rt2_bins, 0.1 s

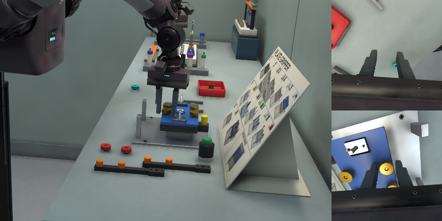R 490 -75 80, 0 0 -100, -100 7 0, 33. L 441 304 182, 0 0 -100, -74 -67 0, 36. Base. Camera 653 -1411 525, -12 94 -32, 99 14 6

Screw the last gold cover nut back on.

0 128 128 128 128 128 167 179 128 128 128 128 128 128 171 128 128 128
